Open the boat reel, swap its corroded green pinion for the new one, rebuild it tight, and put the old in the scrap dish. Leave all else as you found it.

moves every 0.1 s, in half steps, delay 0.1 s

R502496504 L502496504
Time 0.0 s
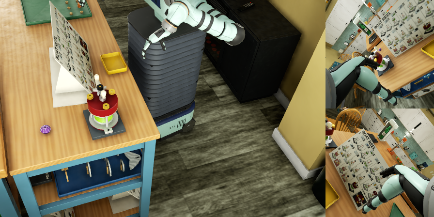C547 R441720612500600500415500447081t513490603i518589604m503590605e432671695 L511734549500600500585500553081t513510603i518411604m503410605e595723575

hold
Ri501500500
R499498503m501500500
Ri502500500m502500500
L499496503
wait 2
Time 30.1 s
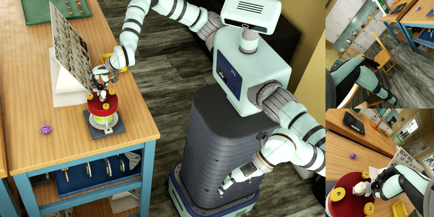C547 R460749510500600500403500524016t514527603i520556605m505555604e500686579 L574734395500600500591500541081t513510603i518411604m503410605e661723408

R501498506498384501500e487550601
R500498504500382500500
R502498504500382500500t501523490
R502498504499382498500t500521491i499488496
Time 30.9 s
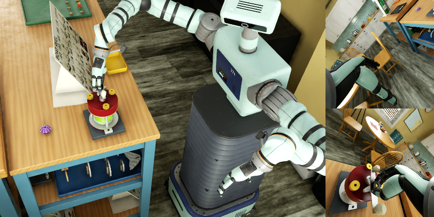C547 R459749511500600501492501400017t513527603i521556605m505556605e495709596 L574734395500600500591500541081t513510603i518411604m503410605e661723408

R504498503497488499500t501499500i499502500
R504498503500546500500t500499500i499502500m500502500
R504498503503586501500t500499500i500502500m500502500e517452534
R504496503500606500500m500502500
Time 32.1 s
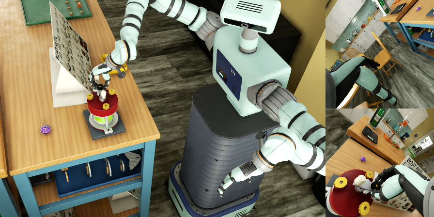C547 R460749510500600499404501529023t513522604i520558605m505558605e502683572 L574734395500600500591500541081t513510603i518411604m503410605e661723408

R503496501503512501500t501509497i499497499m500497498
R502498504500456500500t502521493i498490497m499490497
R502500508499416498500t503526490i498486496m499486495
R501498506499392498500
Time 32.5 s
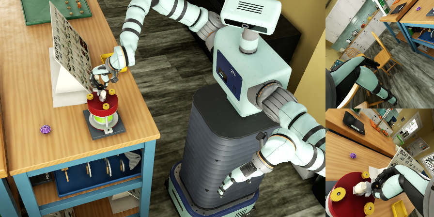C547 R460749510500600500403500524017t514526603i519555605m505556604e500685578 L574734395500600500591500541081t513510603i518411604m503410605e661723408

R501498506500384500500t500524490
R501498506500382500500e493550587
R500498504500382500500t499523490i499487496
R498498505498382501500t499522491i499488496
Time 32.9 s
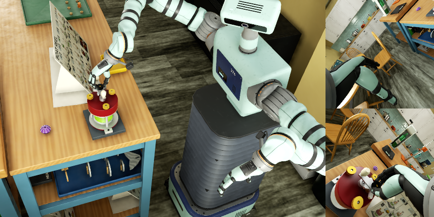C547 R460749511501600501419501441016t515527603i520555605m504555604e498696597 L574734395500600500591500541081t513510603i518411604m503410605e661723408

R498498505497382499500t499520492i499489497m500489496
R497498504499386498500t499515495i499492498m500492497
R497498504497402499500t500505498i499497499m500497499
R499498503497424499500t501500500i500501500m500501500
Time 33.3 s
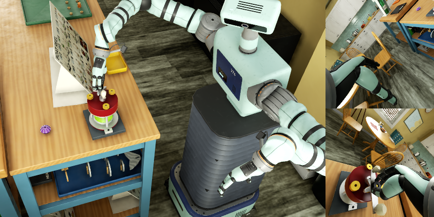C547 R460749511500600501492501400016t514527604i520555605m504556605e495708596 L574734395500600500591500541081t513510603i518411604m503410605e661723408

R501498502497458499500t500499500i500501500m500501500
R501498502t500499500i500502500m500502500
Rt499499500i500502500m500502500
Rm500502500
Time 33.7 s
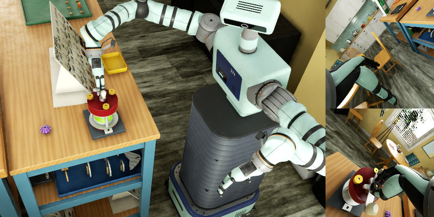C547 R459749511500600500519500402020t515524604i520557605m504557605e494711593 L574734395500600500591500541081t513510603i518411604m503410605e661723408

R501498502500504500500t499499500
R501498502500528500500i500499500m500499500
R502498504500558500500t499499499
R504496503500588500500e517450534
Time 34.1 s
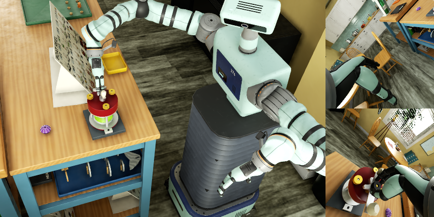C547 R459749511500600500503500400022t514523604i520558605m504558605e495708597 L574734395500600500591500541081t513510603i518411604m503410605e661723408

R504496503500608500500t500499500
R504496503500614500500
R503496501500614500500
R502496499501616502500
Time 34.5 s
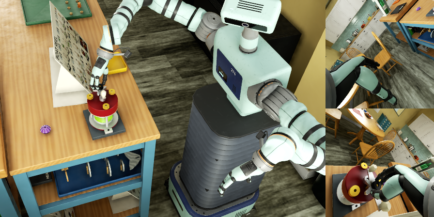C547 R460749511501600500430501429023t514522604i520558605m504558605e499694596 L574734395500600500591500541081t513510603i518411604m503410605e661723409

R500496500501618502500
R500496500501618502500i499499499
R501496502501614502500t498500501i499498500m501498500e519454384
R501494502502598504500t499501500i500499500m501500500
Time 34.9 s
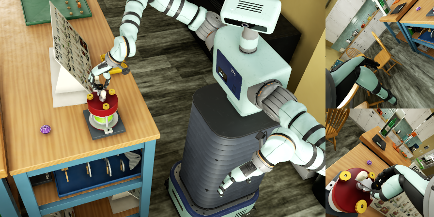C547 R460749510501600499400501499023t514522604i520557605m504558605e500686582 L574734395500600500591500541081t513510603i518411604m503410605e661723408

R503494501503570501500t500510498i500495500m501496499
R504496503502512499500t502521493i499490497m500491496
R500496504500454500500t503525490i498486496m499488495
R501498506500416500500
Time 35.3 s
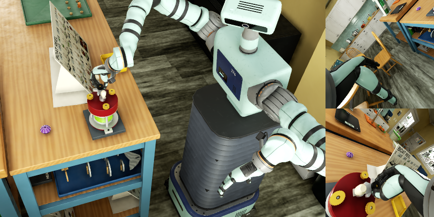C547 R460749510500600500408500539017t513526603i520556605m505555604e502682573 L574734395500600501591500541081t513510603i518411604m503410605e661723408

R501498506500394500500t503524491i498486496m500489496
R500496504500384500500i498485495
R502496504500382500500t501523490
R501498502500384500500t501519492i498488496m500490496
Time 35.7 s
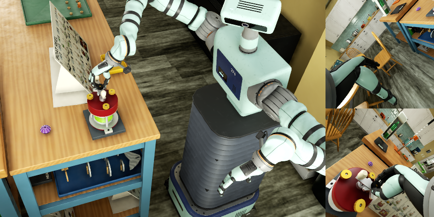C547 R460749511500600500408501460016t514527604i520556605m505555604e499692594 L574734395500600500591500541081t513510603i518411604m503410605e661723409

R501498502499386498500t501514495i499491497m500493497
R501498502499386498500t501511496i499492498m500494498
R499498503497388499500t501508498i499494499m500496499
R501496502497402499500t500504499i499498499m500498499
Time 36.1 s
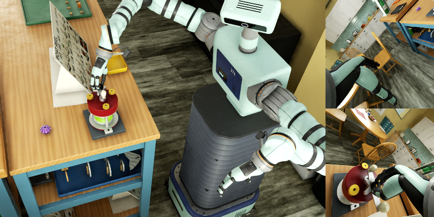C547 R459749511500600501472501404017t513526604i520556605m505555605e496705598 L574734395500600500591500541081t513510603i518411604m503410605e661723409

R501496502497426499500t499500500i499500500m500501500
R504498503498482501500t500499500i500501500
R504498503501540502500t500499500i500502500m500502500e508478520
R505496504503582501500t500499500i500502500m500503500
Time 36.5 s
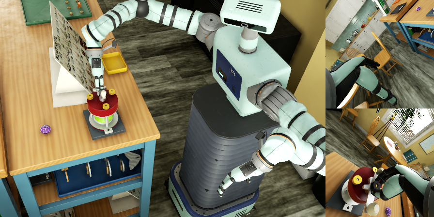C547 R459749511500600500504500400020t513524604i520557605m505556605e495707597 L574734395500600500591500541081t513510603i518411604m503410605e661723409

R504496503500606500500t500498500i500502500
R503496501498612501500t500499500
R503498501498612501500i500501500
R502498499498614501500
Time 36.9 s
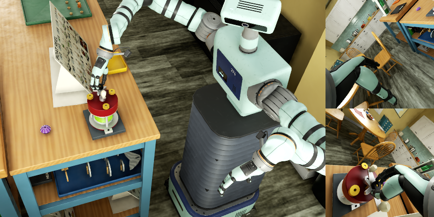C547 R460749511501600501432501427024t512523604i520560605m505559605e499694597 L574734395500600500591500541081t513510603i518411604m503410605e661723409

R500496500500616500500t500499500i500499500e507446418
R500496500501616502500t500498500m500499500
R500494500501616502500t500500501i500498500
R501494502503602501500t500502501i500495500m500496501
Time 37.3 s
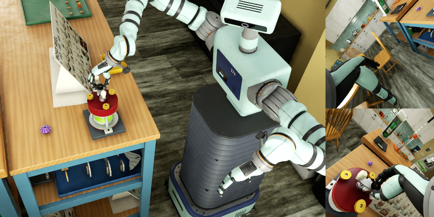C547 R460749510501600499400501506025t512522604i520559605m505559605e501683577 L574734395500600500591500541081t513510603i518411604m503410605e661723408

R503496501503578501500
R503496501501524502500t500502500i500499500m500499500
R502496504500464500500t501511497i499495499m500496498
R504498507502422499500t502520493i499491497m500492496e482520575
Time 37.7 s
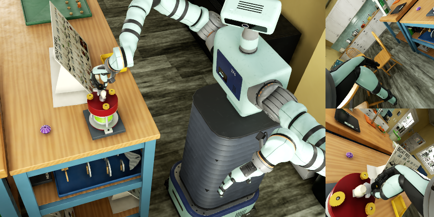C547 R460749510500600500409500541021t512523605i520556606m505557606e503682572 L574734395500600501591500541081t513510603i518411604m503410605e661723408

R504498507500396500500i499491497e481534598
R501498506499384498500t500517494i499491497m500492497e483548601
R500498504499382498500t499515495
R500496504500384500500t499516494i499490497m499491497
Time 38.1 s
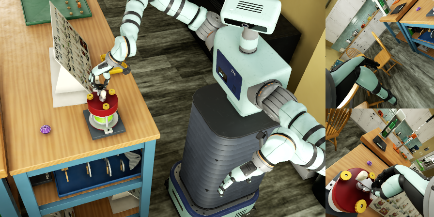C547 R460749510501600500407501464016t514527604i520555605m506556605e499691593 L574734395500600500591500541081t513510603i518411604m503410605e661723408

R500496504498388501500
R500496504497388499500
R497496504499386498500t499513496i499492498m500493498
R497496504497396499500t500506498i499497499m500496499
